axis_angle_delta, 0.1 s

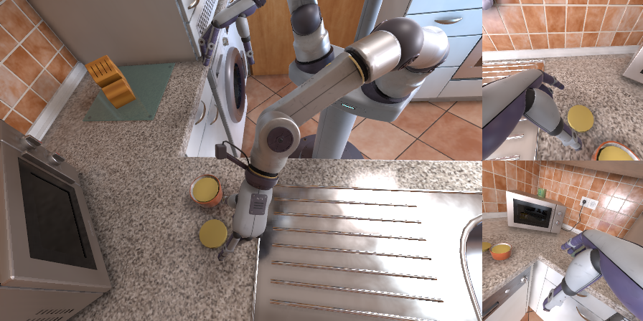R 467 -166 201, 42 14 -90, 74 -62 25, 106, tips 16 -12 136, 28 115 137, 6 116 138, -18 116 134. L 794 108 75, 36 -43 -83, -69 -72 7, 71, tips 17 12 136, 28 -114 137, 6 -37 99, -11 -31 88. Camera 826 296 601, -30 -45 -84, -67 73 -15

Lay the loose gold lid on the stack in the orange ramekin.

left position: 0.8 -0.9 -1.5; gripper: 5.8; thumb: 0.0 -1.1 0.1; index: -0.1 0.8 0.1; middle: 0.0 0.0 0.0; ring: 0.0 0.0 0.1
